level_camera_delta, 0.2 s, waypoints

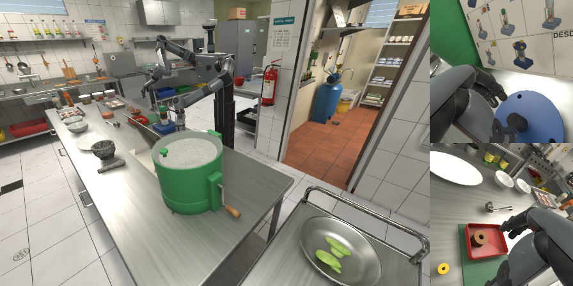R -538 406 1461, 1 100 1, -100 1 -9, 96, tips 17 -10 123, 29 104 124, 6 104 124, -13 40 66. L -258 574 1092, 0 100 0, -16 0 99, 43, tips 17 -17 124, 26 -76 125, 6 -76 125, -13 -40 66. Base. Camera 656, -2 51 86, 100 3 0

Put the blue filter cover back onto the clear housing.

R466525538499470500500t500500500i500500500m500500500r500500500 L499500500500500500501t500500500i500500500m500500501r500500500 B500500500
